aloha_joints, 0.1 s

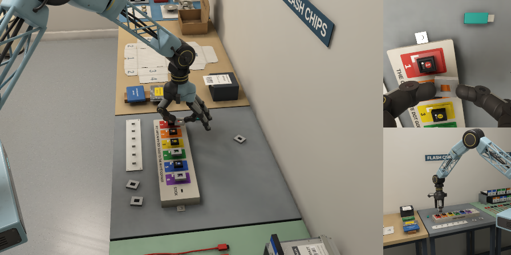R joints -28 43 -18 93 18 46 36, 758 187 74, 0 0 -100, 83 -56 0, 28, tips 0 -28 159, 30 106 171, 0 23 160, -30 104 171. Torso joints 513. Camera 258 -768 899, 39 68 -62, 87 -49 1
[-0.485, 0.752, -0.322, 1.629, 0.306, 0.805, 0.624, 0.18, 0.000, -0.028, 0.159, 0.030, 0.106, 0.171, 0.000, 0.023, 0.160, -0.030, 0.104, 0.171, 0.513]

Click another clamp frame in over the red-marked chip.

[-0.512, 0.747, -0.294, 1.637, 0.292, 0.789, 0.513, 0.09, 0.000, -0.017, 0.154, 0.030, 0.102, 0.173, 0.000, 0.007, 0.152, -0.030, 0.101, 0.173, 0.512]
